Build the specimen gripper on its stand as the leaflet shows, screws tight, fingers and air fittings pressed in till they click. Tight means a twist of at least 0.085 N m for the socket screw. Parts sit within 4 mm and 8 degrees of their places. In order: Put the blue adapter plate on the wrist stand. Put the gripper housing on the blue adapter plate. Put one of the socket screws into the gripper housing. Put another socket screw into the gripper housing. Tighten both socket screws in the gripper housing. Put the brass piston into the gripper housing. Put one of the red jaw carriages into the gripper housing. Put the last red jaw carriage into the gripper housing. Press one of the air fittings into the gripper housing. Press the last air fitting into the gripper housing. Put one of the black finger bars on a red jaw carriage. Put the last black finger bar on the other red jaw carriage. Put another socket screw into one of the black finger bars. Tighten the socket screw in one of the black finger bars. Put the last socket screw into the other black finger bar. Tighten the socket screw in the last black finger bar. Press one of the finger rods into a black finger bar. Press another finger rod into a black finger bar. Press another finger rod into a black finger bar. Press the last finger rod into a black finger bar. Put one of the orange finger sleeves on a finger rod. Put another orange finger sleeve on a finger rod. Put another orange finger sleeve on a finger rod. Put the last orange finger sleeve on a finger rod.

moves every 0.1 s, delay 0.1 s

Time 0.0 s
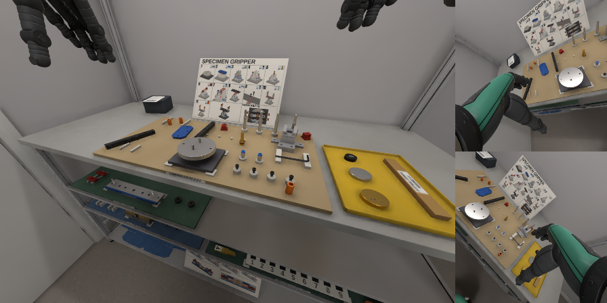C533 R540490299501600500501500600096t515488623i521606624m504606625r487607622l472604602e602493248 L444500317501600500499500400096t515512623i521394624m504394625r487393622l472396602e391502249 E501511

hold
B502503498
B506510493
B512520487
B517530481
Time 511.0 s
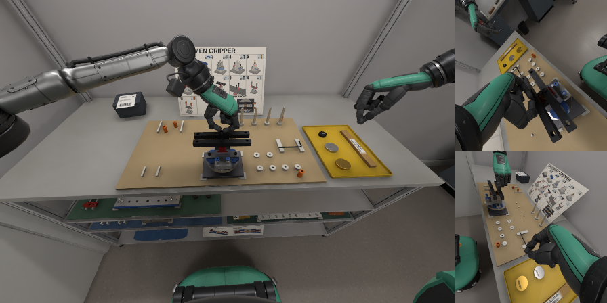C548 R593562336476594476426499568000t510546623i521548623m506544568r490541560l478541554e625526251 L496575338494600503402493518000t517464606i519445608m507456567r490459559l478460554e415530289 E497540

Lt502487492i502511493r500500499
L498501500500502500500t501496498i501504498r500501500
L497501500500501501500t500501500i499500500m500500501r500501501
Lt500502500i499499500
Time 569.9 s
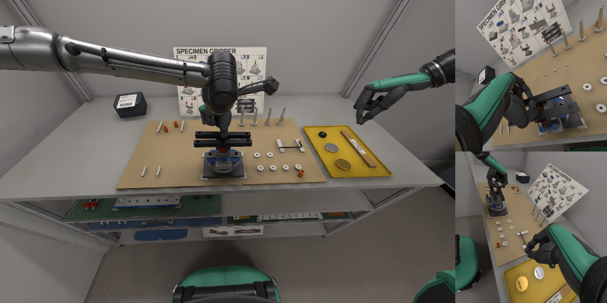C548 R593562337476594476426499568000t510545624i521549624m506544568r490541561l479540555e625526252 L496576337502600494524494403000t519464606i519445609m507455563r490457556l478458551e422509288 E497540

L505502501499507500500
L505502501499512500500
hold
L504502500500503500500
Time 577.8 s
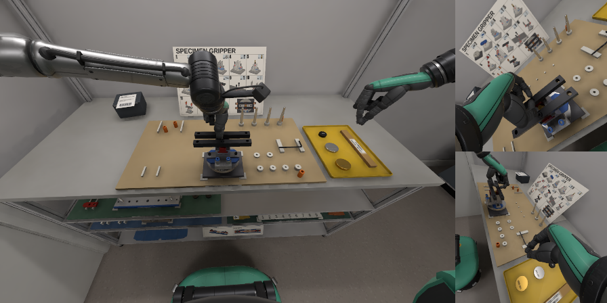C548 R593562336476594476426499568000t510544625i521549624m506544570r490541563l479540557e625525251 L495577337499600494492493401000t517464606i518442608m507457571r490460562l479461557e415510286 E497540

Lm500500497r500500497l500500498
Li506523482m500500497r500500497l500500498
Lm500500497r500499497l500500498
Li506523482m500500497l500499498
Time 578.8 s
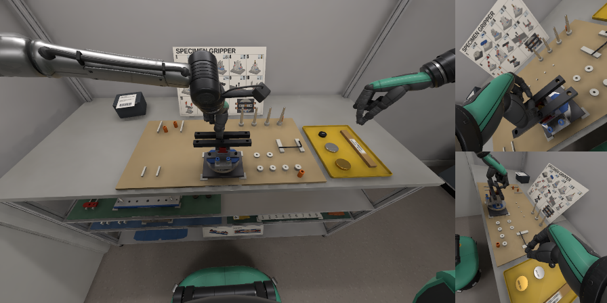C548 R593562336476594476426499568000t510544625i521549624m506544570r490541563l479540557e625525251 L495577337499600494492494401000t517464606i518442609m507455563r490458556l478458551e415510286 E497540

Lr500499500
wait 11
Li506523481
hold
hold
hold
L501500500500507500500
L502500500500513500500
L502500500500510500500
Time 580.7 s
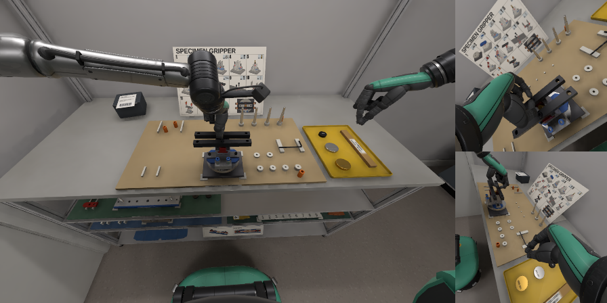C548 R593562337476594476426499568000t510544625i521549624m506544570r490541563l479540557e625525251 L495577337499600494489494401000t517464606i518442609m507455563r490457556l478458551e414510285 E497540

hold
hold
hold
L503500500499506500500
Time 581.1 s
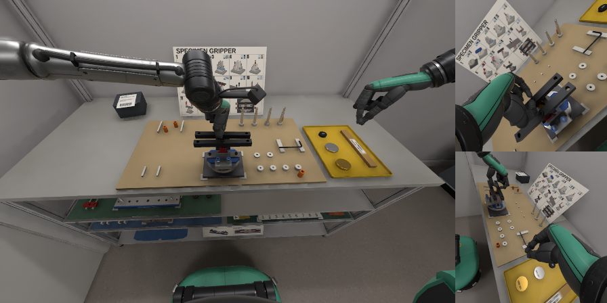C548 R593562337476594476426499568000t510544625i521549624m506544570r490541563l479540557e625525251 L496576337498600494480494402001t518464606i518442609m507455563r490457556l478458551e413511285 E497540

L504501500499511500500
L504500500500509500500
hold
hold
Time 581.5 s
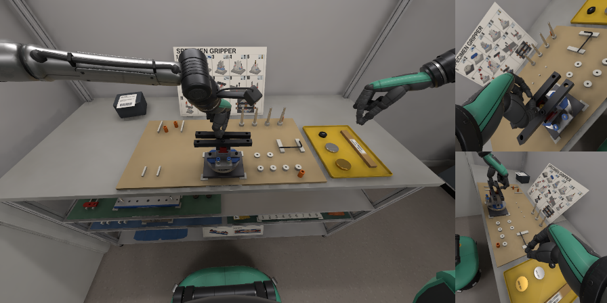C548 R593561337476594476426499568000t510544625i521549624m506544570r490541563l479540557e625525252 L496576338498600494471493405001t520464606i518442609m507455563r490457556l478458551e412512285 E497540

hold
Lt501477484
hold
L504501499
L502501499
L501500499t500485492i503516490
L500500498t500497499i501503499
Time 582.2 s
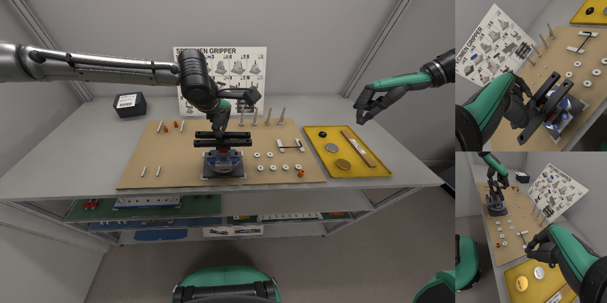C548 R593561337476594476426499568000t510544625i521549624m506544570r490541563l479540557e625525252 L496576338498600494470494405001t520464606i518442609m507455563r490457556l478458551e412512285 E497540

L500500497t500501500i500499500
Ri501500500 Lt500502500i499499500
Lt500503500i499498499
Lt500503500
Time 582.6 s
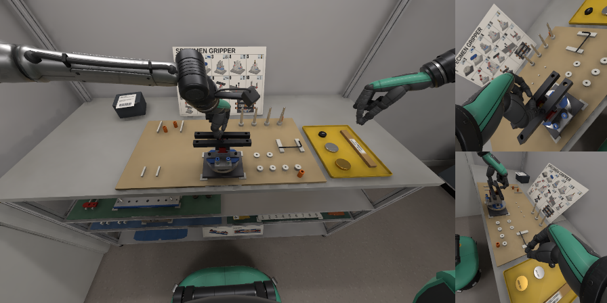C548 R593562336476594476426499568000t510544625i521549624m506544570r490541563l479540557e625525251 L495576337498600494470494405002t519465606i518440609m507455563r490457556l478458551e411512284 E497540

Lt500501500
hold
Ri499499499
hold
Rt502502499
Rt502503499i500498499r500500499l500500499
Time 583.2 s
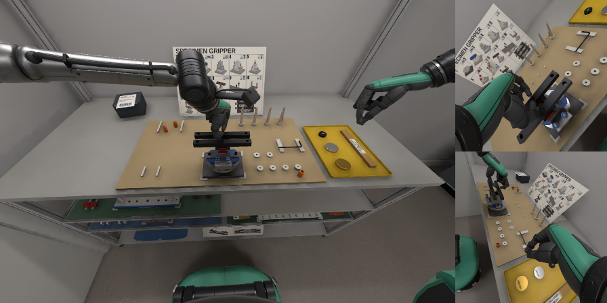C548 R593562336476594476426499568000t510544625i521549623m506544570r490541563l479540557e625525251 L495577337498600494470493405005t519467606i518439608m507455563r490457556l478458551e411512284 E497540

Rm500500499 L500500500500497500500
Rr500500498 L500500499500484499500e510494503
Rm500500498l500501499 L500499498500469499500t499500500m500501504r500502503l500501503
L500499498500462500500m500501506r500503504
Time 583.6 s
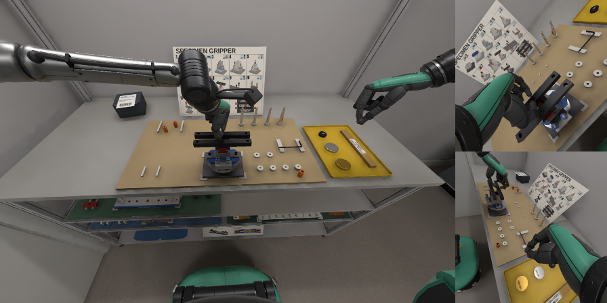C548 R593561336476594476426499568000t510545624i521549623m506544570r490541562l479540556e625525251 L495577337499600493479493402005t519467606i518439608m507455563r490457556l478458551e412511285 E497540

L501499499501461500500t499500500m500500506r500502506l501502506e531492510
L500499499501461500500t499500500m500500506
L500499499500464500500m500501505l500500503
L500500499500477501500r500500502l500500502
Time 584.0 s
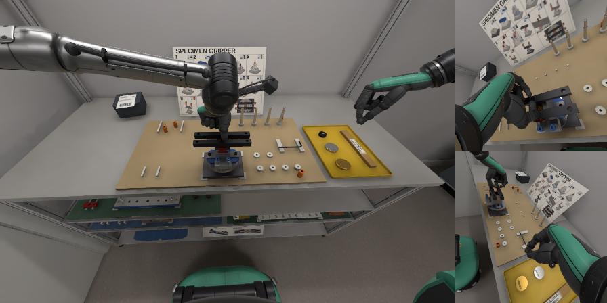C548 R593562337476594476426498568000t510545624i521549623m506544568r490541561l479540555e625525251 L495577336503600494536494407005t518467606i518439608m507456570r490460562l479461557e423508288 E497540

Lm499500502r500500502
Rt502502500i500499500 Lr500500502
Lr500500502l501500501
Lm500500501
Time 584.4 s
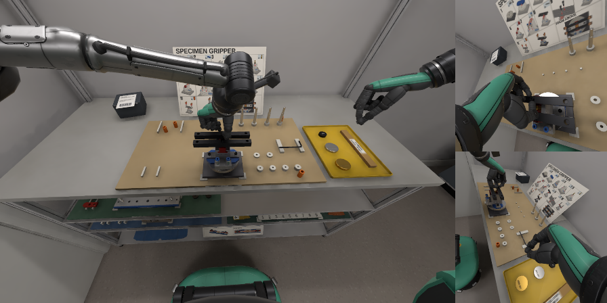C548 R593562337476594476426499568000t510545624i521549623m506544568r490541561l478540555e625525251 L496577336504600495554494416004t518467606i518439608m506457573r490460564l478461559e428509290 E497540

Rt502502499
L501499500
Rm500500501r500500501 L501499499
hold
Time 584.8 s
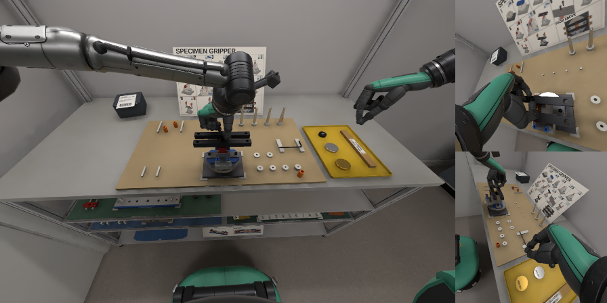C548 R593562337476594476426499568000t510545624i521549624m506544568r490541561l479540555e625525251 L496577336503600495554494416004t518467606i518439608m506457574r490460566l479461559e428509290 E497540

Rm501500500r499500500
L500500500
Rm500500499
L500500501t500495500i501506500
L499500501499499499500
L498500501i501506499
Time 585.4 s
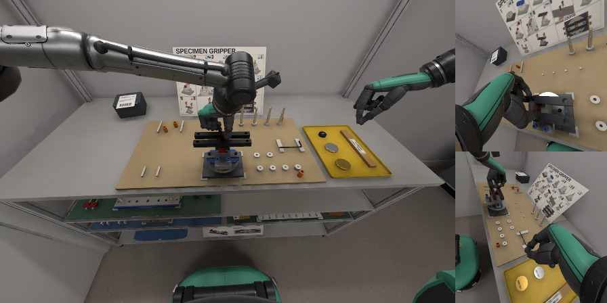C548 R593562337476594476426499568000t510545624i521549624m506544568r490541561l478541555e625526251 L496577336503600495554494416003t518466606i518440609m506457574r490460566l479461559e429509290 E497540

L499500501500500500500t500501500i500501499
Lt501494495i502509494m500500499r500500499l500500499
Lt501492494i502510494m500500497r500500497l500500497
Lt501492496
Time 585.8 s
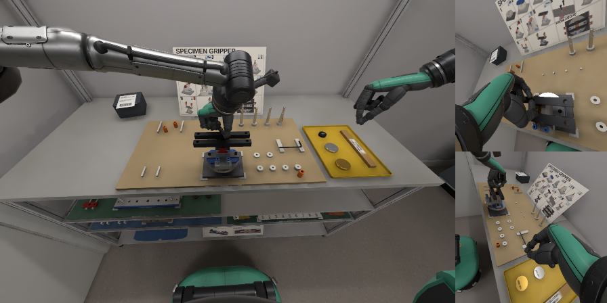C548 R593562337476594476426499568000t510545624i521549624m506544568r490541561l478541555e625526252 L496577336504600494554493416000t518464606i519444608m506457574r490460566l479461559e428509290 E497540

Lt501491496i501510495m500500497r500500497
Lt501491495m500500497r500499498l500499498
Lt501489495i502511494r500499498
hold
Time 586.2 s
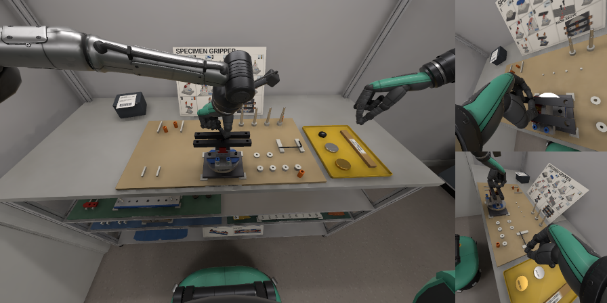C548 R593562337476594476426499568000t510545624i521549624m506544568r490541561l478541555e625525251 L496577336504600494554493416000t518464606i519445608m506457570r490459562l479460556e428509290 E497540

Lt502488494i503512493m500499498r500499498l500500499
Lt502488493i503513492l500500498
Lt502487492m500499498
Li503514491m500500499
Lt502486492
Lt502485491i503515490
Lr500500499
Lt502484490i503516489
hold
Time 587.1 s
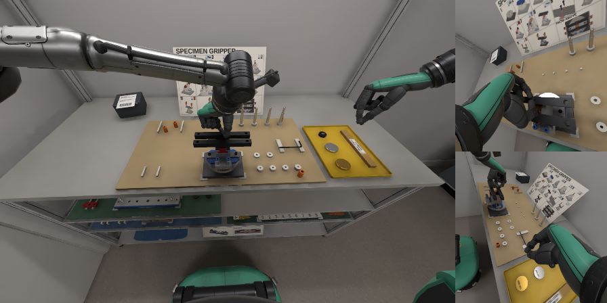C548 R593562337476594476426499568000t510545624i521549624m506544568r490541561l478541555e625525252 L495576336504600494554493416000t518464606i519445608m506456566r490458559l478460553e428509290 E497540

Lt502483489i503517488m500500499
hold
Lt503482488i504518487
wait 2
Lt503480487i505519486m500500499r500499499l501499499
hold
Li505520485
Lt503479486i505521484m500500499r500500499
hold
Lt503478485i505522483m500499499l500500499
hold
Lt504477484i506522482r499499499
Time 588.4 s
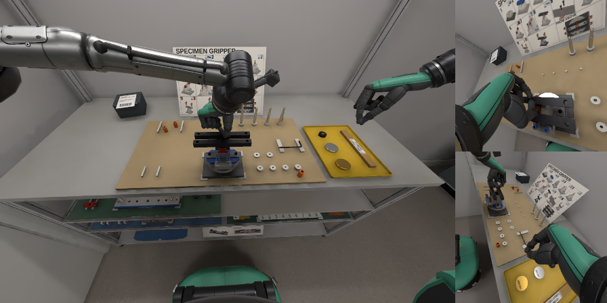C548 R593562337476594476426499568000t510545624i521549624m506544568r490541561l478541555e625525252 L496576336504600494554493416000t518463606i519445609m506455564r490457557l479459552e428509290 E497540

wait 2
L501501500500508500500e495498498
L502501500500514500500
L502501500500511500500
hold
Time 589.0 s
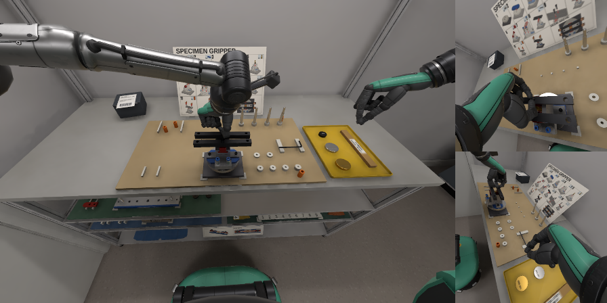C548 R593562337476594476426499568000t510545624i521549624m506544568r490541561l478541555e625525252 L496576337503600494545493411000t518463606i519445609m506455563r489457557l478459551e427508290 E497540

hold
L503501500499507500500
L504501500499513500500
L504501500500510499500
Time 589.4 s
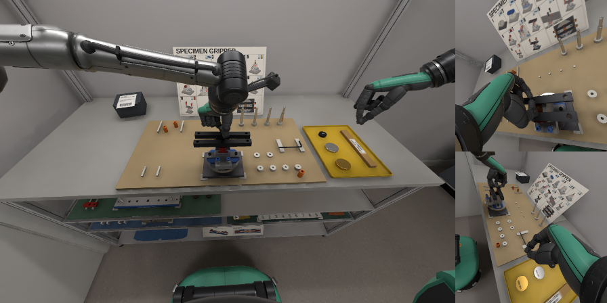C548 R593562337476594476426499568000t510545624i521549624m506544568r490541561l478541555e625526252 L496576337502600494539493408000t519464606i519444609m506455563r489457557l478459551e425509289 E497540

hold
hold
L504501500500501500500
hold
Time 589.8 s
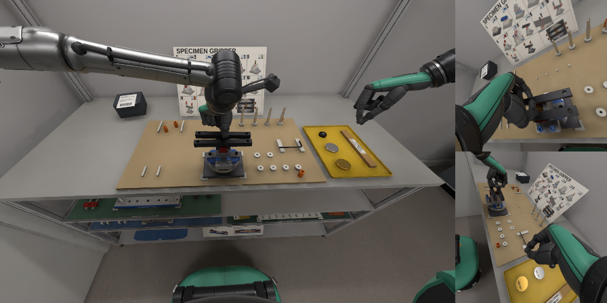C548 R593561337476594476426499568000t510545624i521549624m506544568r490541561l478541555e625525252 L496576337503600494531493405000t519464606i518444609m506455563r489457557l478459551e423509289 E497540

hold
L504502500500507500500
L504502500500511500500e494500498
L504502500500509500500e496498498
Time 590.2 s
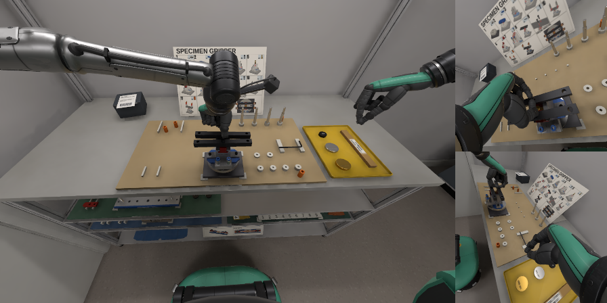C548 R593562337476594476426499568000t510545624i521549624m506544568r490541561l478541555e625526252 L496576337502600494525493404000t520464606i518444609m506455563r489457557l478459551e423509289 E497540

hold
hold
hold
hold
L504502500499506500500
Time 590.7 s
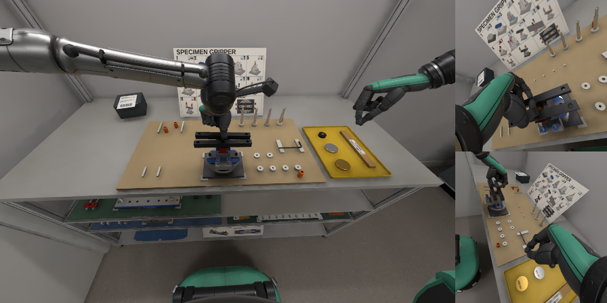C548 R593562337476594476426499568000t510545624i521549624m506544568r490541561l478541555e625526252 L496577337501600494521494402000t520464606i518444609m506455563r489457557l478459551e421509288 E497540

L505502501499511500500
L505502500500509500500
Rt501501500 L504502500
Lt501477483i506523481m500500499r500500499
